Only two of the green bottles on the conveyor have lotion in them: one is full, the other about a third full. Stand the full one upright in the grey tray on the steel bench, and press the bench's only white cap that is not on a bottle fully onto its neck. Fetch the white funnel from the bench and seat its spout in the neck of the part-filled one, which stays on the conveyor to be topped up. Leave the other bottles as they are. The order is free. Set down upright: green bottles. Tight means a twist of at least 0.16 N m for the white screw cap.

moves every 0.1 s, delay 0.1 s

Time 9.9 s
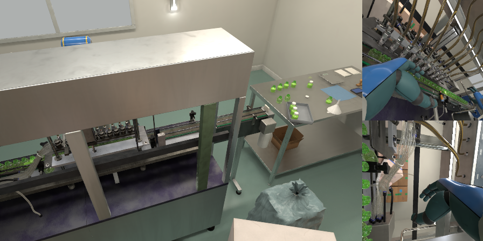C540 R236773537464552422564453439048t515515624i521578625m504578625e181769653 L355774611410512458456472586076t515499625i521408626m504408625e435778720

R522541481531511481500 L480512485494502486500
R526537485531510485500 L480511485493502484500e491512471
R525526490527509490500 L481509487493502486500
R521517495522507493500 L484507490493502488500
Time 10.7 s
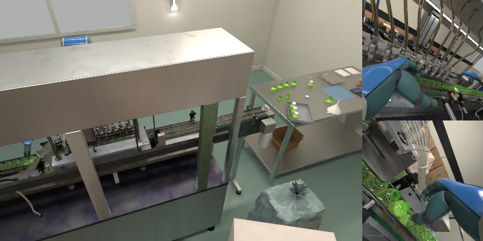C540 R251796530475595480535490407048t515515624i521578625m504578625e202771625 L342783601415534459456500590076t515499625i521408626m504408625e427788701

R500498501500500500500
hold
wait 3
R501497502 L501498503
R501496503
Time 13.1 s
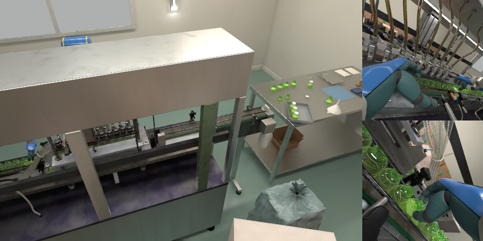C540 R252809529475595480535490407031t515523624i521569626m504569625e203777626 L342783601415534459457500590076t515499625i521408626m504408625e428788702

Rt500503500i500494500m500495500
Rt500504500i500494500m500495500
Ri500499500m500495500
Rt500499500m500497500
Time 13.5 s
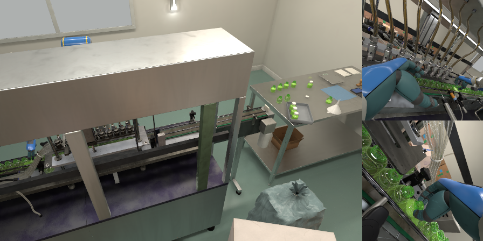C540 R252809529475595480535490407023t515525624i521564626m504563626e203777626 L342783601415534459457500590076t515499625i521408626m504408625e428788702

Rt500506499i500493498m500498499
Rt501513497i499488497m500497498
hold
Rt501514497m500496498
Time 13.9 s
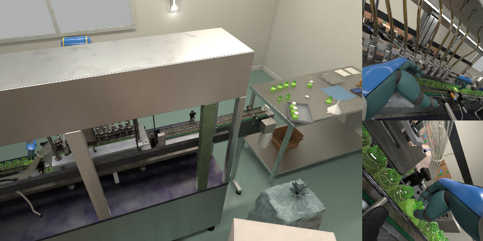C540 R252809529475595480535490407021t515526624i521563626m504562625e203777626 L342783601415534459457500590076t515499625i521408626m504408625e428788702

hold
Ri500489497
Rt501514496m500495498
Ri500488496
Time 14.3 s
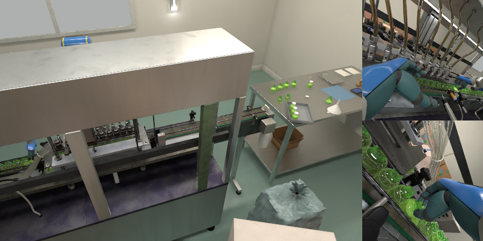C540 R252809529475595480535490407021t515527624i521563626m504562625e203777626 L342783601415534459457500590076t515499625i521408626m504408625e428788702

R500497501t502515496
R500490501i499488496
R500480501t502516496
R500472502
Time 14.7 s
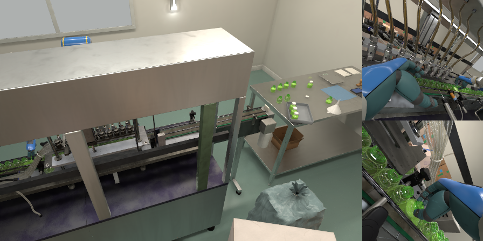C540 R252808529475595480535490407020t515527624i522562626m504562625e203777626 L342783601415534459457500590076t515499625i521408626m504408625e428788702

R501467502t502518495i499487496
R501462502t502519494i499487495m501495498 L501499502
R503459503
R513461513500497500500 L501499502500500499500
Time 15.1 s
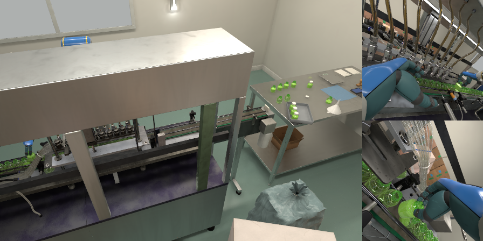C540 R252793530475595480535490407020t515527624i522562626m504562625e203770623 L342783601415534459457500590076t515499625i521408626m504408625e428788702

R525467524500493500500
R534477532500490501500
R538486537500488500500
R541491539500487500500
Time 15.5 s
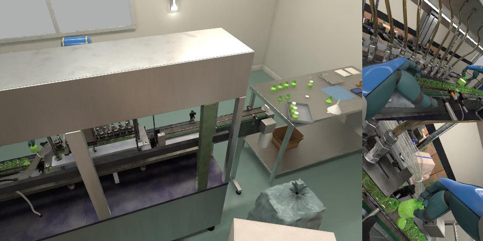C540 R263782539476594477545490411020t515527624i522562626m504562625e203767622 L342783601416535459457500590076t515499625i521408626m504408625e428788702

R541492539500487500500
R541492539500487500500
R540492539501487500500
R541491539501487500500
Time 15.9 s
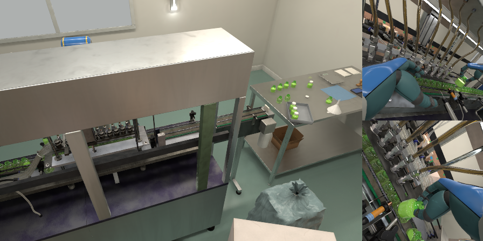C540 R277779553480594473559489420020t515527624i522562626m504562625e205768622 L342783601416535459457500590076t515499625i521408626m504408625e428788702

R541491539501488500500
R540491539500488500500t503519495 L500499501
R541491539500487499500
R540492538500487499500
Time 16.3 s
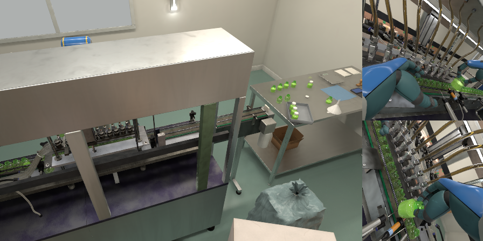C540 R297776571486594470574490433020t515527624i522562626m504562625e213769616 L342783601416535459457500590076t515499625i521408626m504408625e428788702

R540492538501487500500
R539492535501489500500
R538493531500490500500
R535495525500491500500
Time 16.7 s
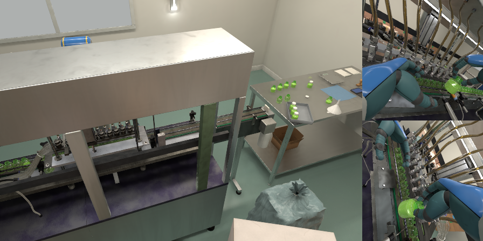C540 R314773586492595469584490447020t515527624i522562626m504562625e226769609 L342783601416535459457500590076t515499625i521408626m504408625e428788702

R533497522500492500500
R532497519500493499500
R532498518500494499500
R532498517500494499500
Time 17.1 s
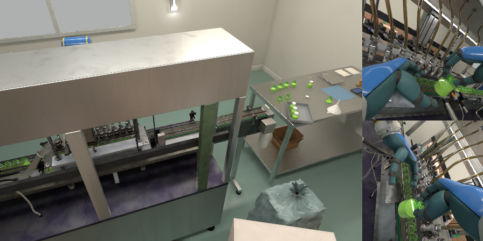C540 R328773595495595468590490457020t515527624i522562626m504562625e239769605 L342783601416535459457500590076t515499625i521408626m504408625e428788702

R531498516500495500500
R525498513500495500500
R517499509
R509499505500498499500 L499499501
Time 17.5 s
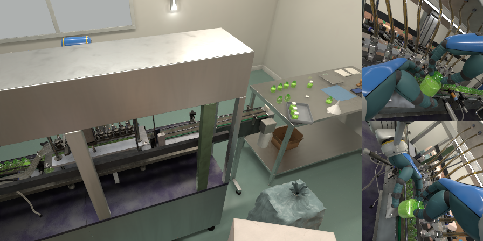C540 R339773600497595468592490463020t515527624i522562626m504562625e248768604 L343783601416535459457500590076t515499625i521408626m504408625e428788702

R503498503
Rt504519494
hold
R499499501
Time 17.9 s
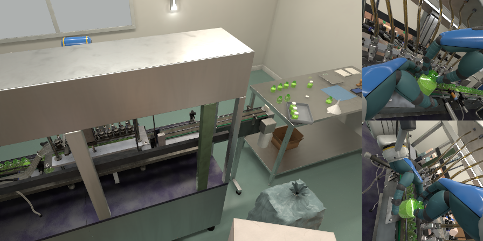C540 R342773601498595468593490464020t515527624i522562626m504562625e250768604 L343783601416535459457500590076t515499625i521408626m504408625e428788702

hold
hold
hold
R498498501 L498498501
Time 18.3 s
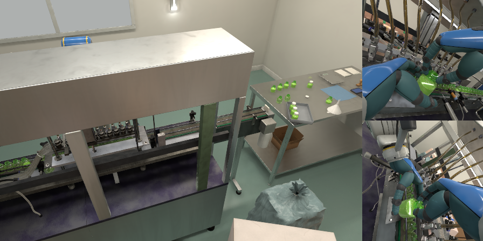C540 R342773601498595468593490464020t517527624i522562626m504561625e250768604 L343783601416535459457500590076t515499625i521408626m504408625e428788702

L497498501
R498499501
hold
hold
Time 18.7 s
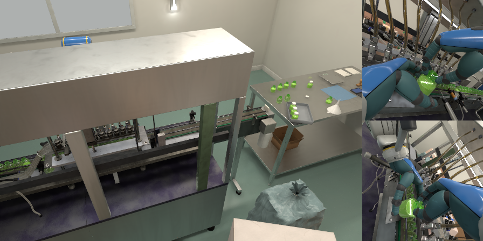C540 R342773601498595468593490464020t517527624i522562626m504561625e250768604 L342783601416535459457500590076t515499625i521408626m504408625e428788701

hold
L500499501498500499500t500490500i500510500m500505500
L501499500496499499500t500497500i500503500
Lt500498500i500503500m500505500
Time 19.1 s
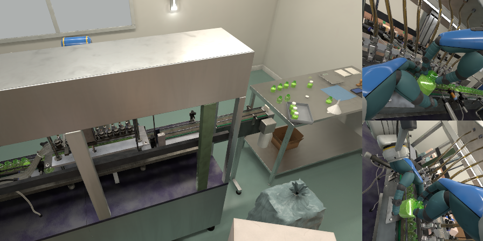C540 R342773601498595468593490464020t517527624i522562626m504561625e250768604 L342783601416535459457501590072t515497625i521410626m504409625e428788702

R499498501t501518494i498486495 L500499501t500498500i500503500m500505500
Lt500498500i500503500m500505500
Li500503500m500505500
Lt500498500i500503500m500505500
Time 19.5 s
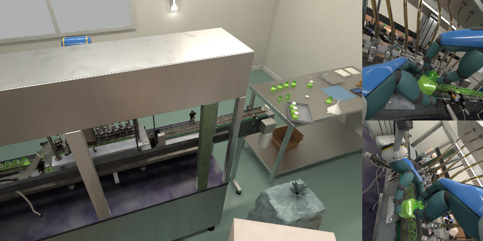C540 R342773601498595468593490464020t516527624i521562626m504561625e250768604 L343783601416534457456504590062t515493625i521416626m504416625e427790703

Li500504500m500505500
Lt500497500m500505500
Li500504500m500505500
Lt500497500i500505500m500505500
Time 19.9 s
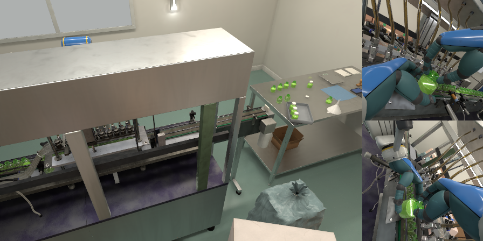C540 R342773601498595468593490464020t516527624i521562626m504562625e250768604 L343783601416534457456503590054t515490625i521419626m504422625e427790703

Lt500497500i500506500m500500499
Lt500496500i500506500m500499500
Lt500496500i500502500
Lt500495499i500501499
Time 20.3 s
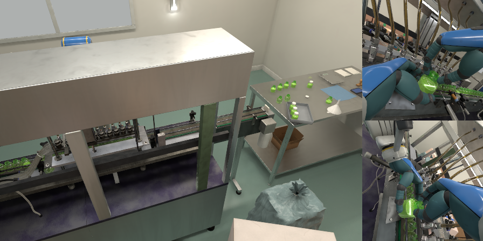C540 R342773601498595468593490464020t516527624i521562625m504561625e250768604 L343783601416534457456503590049t515487625i521424626m504424625e427790703

Lt500490498i500510498m500504499
Lt501479496i500518496m500508498
Lt503470493i499525494m500511497
hold
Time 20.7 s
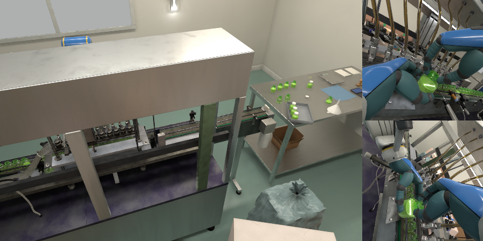C540 R342773601498595468593490464020t516527624i521562625m504561625e250768604 L343783601416534457456503590045t515485624i521425626m504425625e427790703

Lt503469492i499525493m500510497
Lt502469492
hold
Rt501514496i500490497m500497499
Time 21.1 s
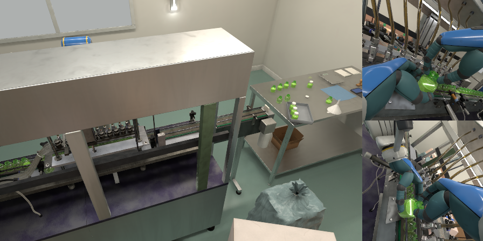C540 R342773601498595468593490464019t516527624i521562625m504561625e250768604 L343783601416534457456503590042t515484624i521427625m504427625e427790703

Rt500505499i500497499m500499500
Rt500499500i500501500m500501500
Rt500497500i499503500m500503500
Rt500496500i499505500m500505500
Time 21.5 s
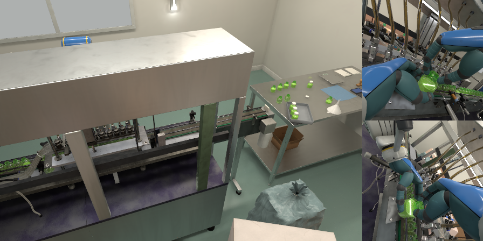C540 R342773601498595468593490464022t516526624i521563626m504562625e250768604 L343783601416534457456503590042t515484624i521427625m504427625e427790703

Rt500489500i500514500m500514500
Ri500511500
Rt500496500
hold
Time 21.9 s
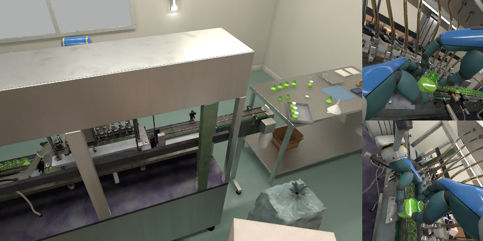C540 R342773601498595468593490464045t516515624i521576626m504575625e250768604 L343783601416534457456503590042t514484624i521427625m504427625e427790703

hold
R499498501t499497500i501504500m500504500 L499499501
R499495501 L499503501
R499491501 L501507501
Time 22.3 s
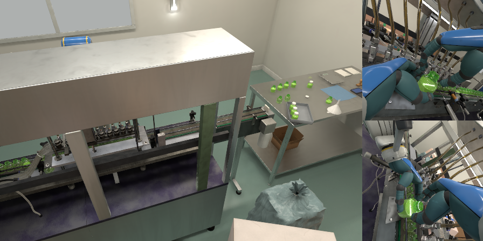C540 R342773601498595468593490464048t515515624i521578626m504578625e250768604 L343783601416534457456504590042t514484624i521427625m504427625e427790703

R499487501i500501500 L509506504500498500500
R497485500 L518502507500495500500t504469492
R493484498501502498500 L529498511500492500500e508493525
R489485496501504495500 L538497513500491500500
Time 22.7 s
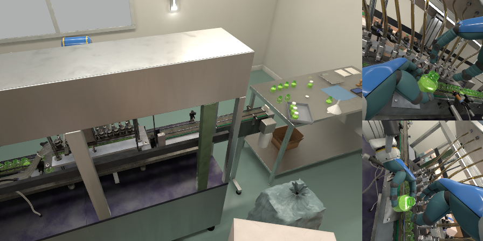C540 R341767600499595468592489463052t515513624i521580625m504580625e250765603 L350786603419534452450503587042t515484624i521427625m504427625e428790710

R486490494501505493500 L543496514500489500500
R484494493501506492500 L545496515501488501500
R482496492502506492500 L545496515501488501500
R482497492502506492500 L545496515500488501500e504484537
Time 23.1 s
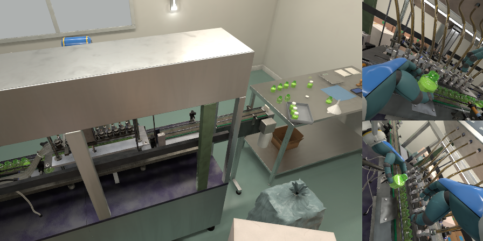C540 R335764597507595470587480456052t515513624i521580625m504580625e243768604 L370785609428534440437502577042t515484624i521427625m504427625e431784727

R483497491502506492500 L546496515500488500500e502484536
R483497492502505492500 L545496515500488500500e500486533
R484496492501505492500 L542497514501489501500
R486497494501505493500 L535497512501490500500
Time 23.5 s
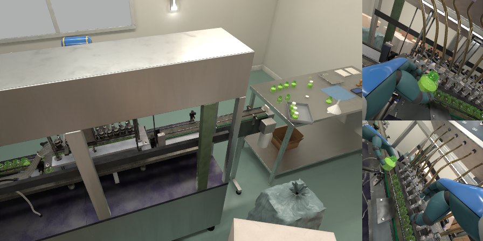C540 R329763594515595472582472449052t515513624i521580625m504580625e236771607 L387784614437534430426501567042t515484624i521427625m504427625e432779738

R489497495501504495500 L526497509500493500500
R491499496501503497500 L518498506500495500500
L509498503
R498499500500500499500
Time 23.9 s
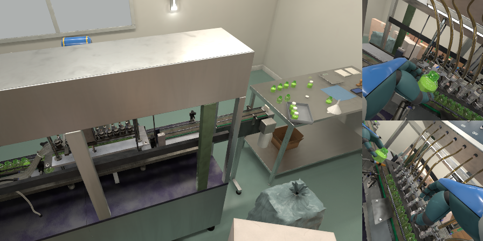C540 R326763592519594472577468445052t515513624i521580625m504580625e231775609 L398783617444534425420500560042t515484624i521427625m504427625e431776747

hold
hold
B500501500
B500503500
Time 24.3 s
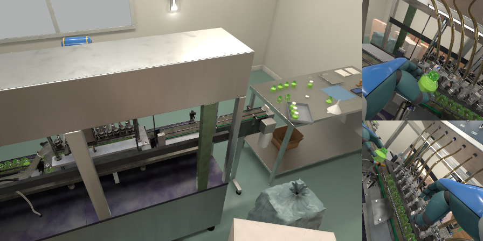C540 R326763592520594472577467445052t515513624i521580625m504580625e231775610 L398783617444534425420500560042t515484624i521427625m504427625e431776747

B499506500
B498509500
B497513500
B497518500
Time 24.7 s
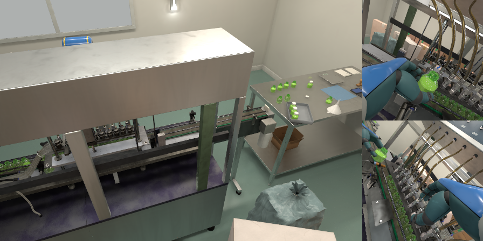C540 R328763593520594472577467445052t515513624i521580625m504580625e234775611 L401783618444534425420500560042t515484624i521427625m504427625e434776749

B496522500
B495525500
B494529500
B494533500
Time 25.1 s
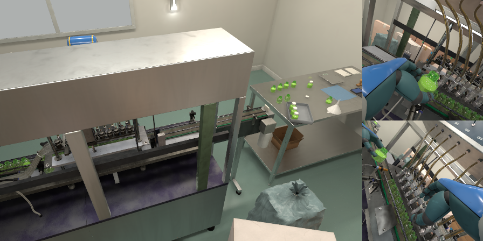C540 R336763598520594472577467445052t515513624i521580625m504580625e240775615 L409783623444534425420500560042t515484624i521427625m504427625e441776752

B493536500
B492540500
B491543500
Lt505469492m501508498 B491546500
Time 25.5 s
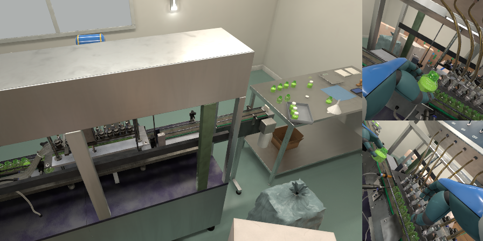C540 R352763607520594472577467445052t515513624i521580625m504580625e258775625 L425783632444534425420500560042t515484624i521427625m504427625e458776762

B491549500
B490553500
B489555500
B488558500
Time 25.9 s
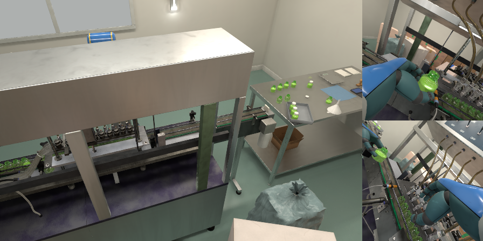C540 R372763618520594472577467445052t515513624i521580625m504580625e277775637 L445783644444534425420500560042t516484624i521427625m505427625e478776774

B488561500
R500498502 B488564500
B488565500
B487567500
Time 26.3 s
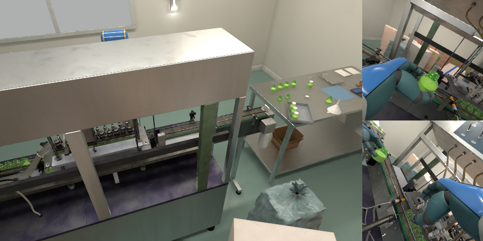C540 R396763632520594472577467445052t515513624i521580625m504580625e301775650 L468783657444534425420500560042t517484624i521427625m505427625e501776787

B487569500
B486570500
B486572500
B485574500
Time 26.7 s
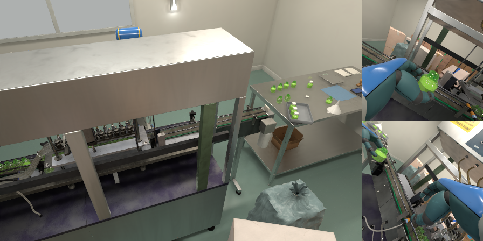C540 R422763647520594472577467445052t515513624i521580625m504580625e327775666 L495783673444534425420500560042t517484624i521427625m505427625e528776803

B486574500
Lt502468491 B485575500
B485576500
B485577500
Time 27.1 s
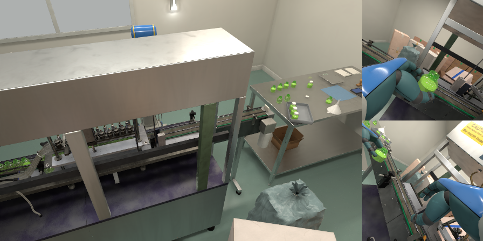C540 R447763662520594472577467445052t515513624i521580625m504580625e348775678 L520783687444534425420500560042t516484624i521427625m505427625e549776815

B485577500
B485577500
B486576500
B486577500
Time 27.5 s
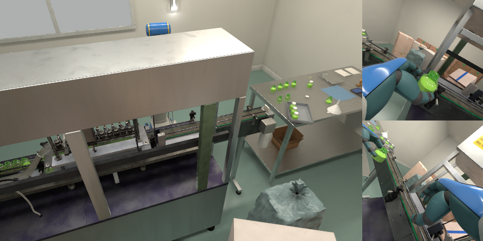C540 R480763681520594472577467445052t515513624i521580625m504580625e384775698 L552783706444534425420500560042t516484624i522427625m505427625e585776836

B485575500
B485575500
B486572500
B486572500
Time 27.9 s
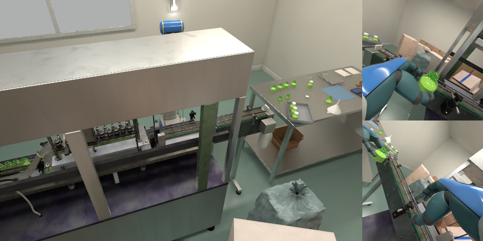C540 R508763697520594472577467445052t515513624i521580625m504580625e413775715 L580783722444534425420500560042t516484624i522427625m505427625e613776852

B486570500
B487570500
B487567500
B487565500
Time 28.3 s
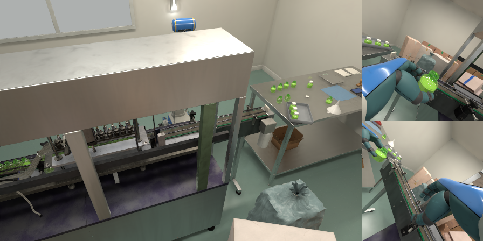C540 R531763710520594472577467445052t515513624i521580625m504580625e432775726 L603783735444534425420500560042t516484624i522427625m505427625e632776863

B488563500
B489560500
B489558500
B489555500
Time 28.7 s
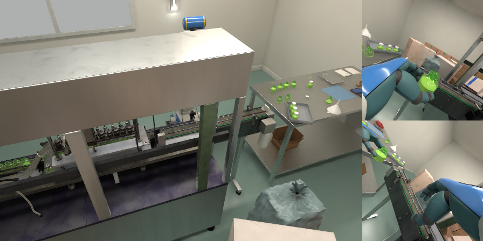C540 R557763725520594472577468445052t515513624i521580625m504580625e461775743 L629784750444534425420500560042t516484624i522427625m505427625e661776880

B490552500
B490549500
B491545500
B492542500
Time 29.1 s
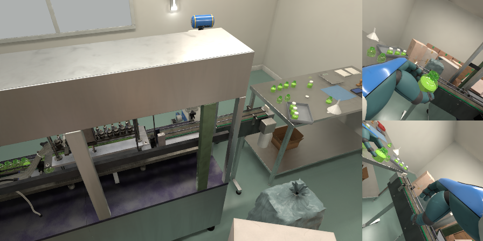C540 R575763736520594472577468445052t515513624i521580625m504580625e480775754 L648784761444534425420500560042t516484624i522427625m505427625e680776891

B493539500
B493536500
B493532500
Lt504469492 B494528500
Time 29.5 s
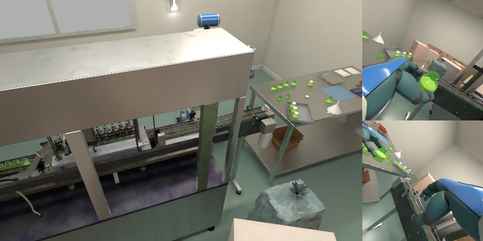C540 R589763744520594472577468445052t515513624i521580625m504580625e493775762 L662784769444534425420500560042t516484624i522427625m505427625e694776898

B495524500
B496521500
B497517500
B498512500
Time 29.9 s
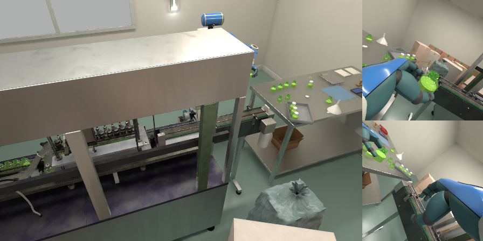C540 R597763748520594472577468445052t515513624i521580625m504580625e501775766 L670783774444534425420500560042t516484624i522427625m505427625e702776903

B499508500
B499504500
hold
hold
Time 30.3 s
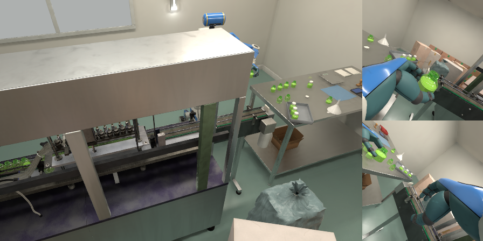C540 R599763749520594472577468445052t515513624i521580625m504580625e503775768 L672784775444534425420500560042t516484624i522427625m505427625e704776904

hold
hold
hold
hold
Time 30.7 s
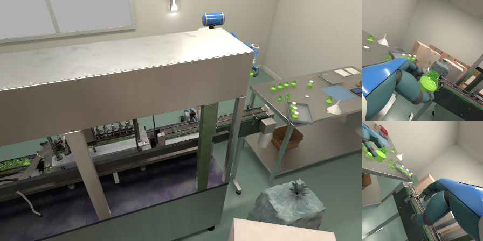C540 R598763749520594472577467445052t515513624i521580625m504580625e503775767 L671783775444534425420500560042t516484624i522427625m505427625e704776904

B500504500
B501510500
B502518500
B503525500
